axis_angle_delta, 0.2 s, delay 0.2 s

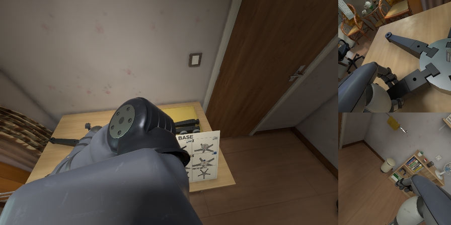R 462 -312 549, 0 0 -100, 100 0 0, 96, tips 15 -12 123, 21 106 124, 4 106 125, -13 107 122, -28 104 102. L -253 503 44, 3 9 -100, 89 45 6, 26, tips 15 -27 124, 23 -68 125, 5 -68 125, -10 -43 56, -22 -42 51. Base. Head 72 48. Camera 75 75 785, 21 63 -74, 95 -32 0

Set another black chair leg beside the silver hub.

right position: 0.0 0.0 0.0
left position: 0.1 -0.1 -0.6; rotation: 0.91 0.42 -0.07 1.2; gripper: 1.1; thumb: 0.5 -3.5 -1.4; index: -0.2 1.7 -0.6; middle: 0.0 1.8 -0.8; ring: 0.0 0.0 0.0; little: 0.1 0.1 0.1
base: 0.0 0.0 0.0
